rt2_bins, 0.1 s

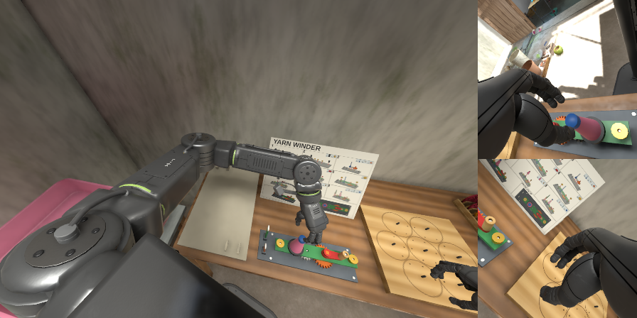R 403 -371 213, 1 0 -100, 90 43 1, 33, tips 12 16 104, 20 62 105, 5 62 105, -9 34 55, -18 33 50. L 377 -43 199, -1 4 -100, 63 78 2, 35, tips 12 -17 105, 20 -63 106, 6 -66 106, -8 -34 55, -18 -32 50. Base. Camera 124 36 699, 61 34 -72, 49 -87 0

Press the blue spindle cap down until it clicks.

0 128 128 128 128 128 128 149 128 128 128 128 128 128 128 128 128 128 128 128 128 128 128 128 138 130 128 128 143 67 128 129 128 128 127 128 128 127 128 128 128 128 128 128 128 128 128 128
